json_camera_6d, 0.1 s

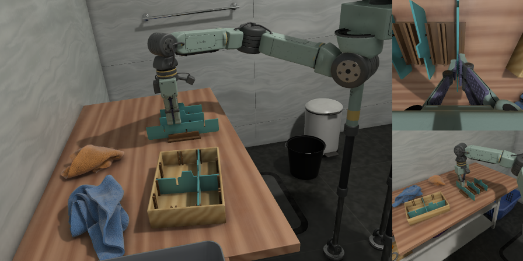R -75 -40 1070, 11 89 45, 8 44 -89, 3. Camera 517, -10 -89 -45
{"arm": {"position": [-0.075, -0.040, 1.070], "rotation": [0.991, -0.130, 0.024, 0.080, 0.443, -0.893], "gripper": 0.003}}

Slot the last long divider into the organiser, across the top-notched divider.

{"arm": {"position": [-0.078, -0.065, 1.057], "rotation": [0.991, -0.129, 0.026, 0.081, 0.442, -0.893], "gripper": 0.000}}
